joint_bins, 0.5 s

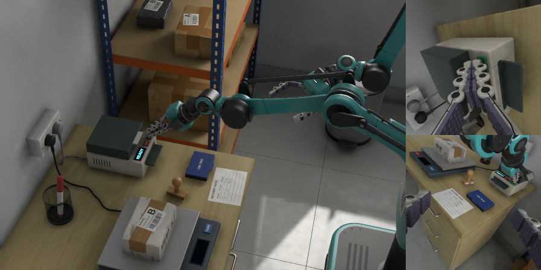R joints 6 27 167 69 52 101, 542 -44 205, 69 67 -29, 70 -71 4, 116. L joints -9 71 113 -10 43 104, 946 63 96, 74 1 -67, -67 0 -74, 0. Torso joints 55. Camera 429 1486 1516, 17 -70 -69, -97 -25 2

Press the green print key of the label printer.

128 128 128 128 128 128 255 128 131 131 128 128 128 0 128
